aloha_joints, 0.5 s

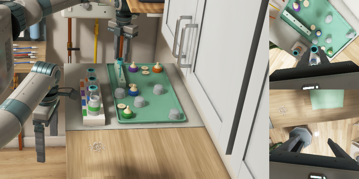R joints 94 63 -81 144 101 -96 82, 375 -281 183, 0 0 -100, 0 -100 0, 128. L joints 95 64 -84 116 -83 99 -63, 517 365 204, 0 1 -100, 90 -44 0, 35. Torso joints 771. Base. Camera 715 -1343 1052, -6 86 -51, 99 12 8
[1.666, 1.112, -1.465, 2.029, -1.455, 1.726, -1.095, 0.27, 1.634, 1.104, -1.420, 2.518, 1.755, -1.668, 1.426, 1.00, 0.771, 0.000, 0.000, 0.000]

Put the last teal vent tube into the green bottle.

[1.691, 0.864, -1.444, 2.187, -1.383, 1.702, -0.684, 0.25, 1.633, 1.105, -1.420, 2.518, 1.755, -1.667, 1.426, 1.00, 0.771, 0.000, 0.000, 0.000]
